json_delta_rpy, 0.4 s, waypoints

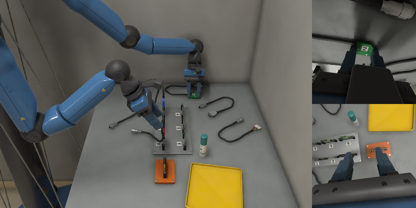R 497 -50 209, 49 16 -86, 22 -97 -6, 50. L 570 409 17, 5 -33 -94, 99 12 1, 35. Base. Camera 687 -875 873, -19 79 -58, 98 21 -2

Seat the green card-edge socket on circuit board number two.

{"right": {"position": {"x": 0.1, "y": 0.0, "z": -0.1}}, "left": {"position": {"x": 0.2, "y": -2.1, "z": 7.0}, "rotation": {"roll": -0.8, "pitch": 0.1, "yaw": -0.3}, "grip": 0.00}, "base": {"forward": 0.2, "left": 0.0, "turn_left": 0.0}}
